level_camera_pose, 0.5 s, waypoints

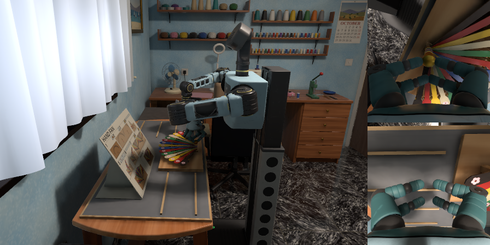R 20 550 1631, 0 100 0, -3 0 -100, 13, tips 19 -15 109, 19 14 109, -19 15 109, -19 -15 109. L 62 583 1363, 0 100 0, -87 0 -49, 17, tips 19 17 108, 19 -17 109, -19 -6 108, -19 6 108. Base. Camera 662, 0 32 95, 100 -1 0
R505637658500600500497500400013t500500500i500500500m500500500r500500500 L515646591500600500413500451017t500500500i500500500m500500500r500500500 B500500500

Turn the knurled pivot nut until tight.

Rr500501500 L521646590500600500429500570002t500496498i500507497m500504497r500496497
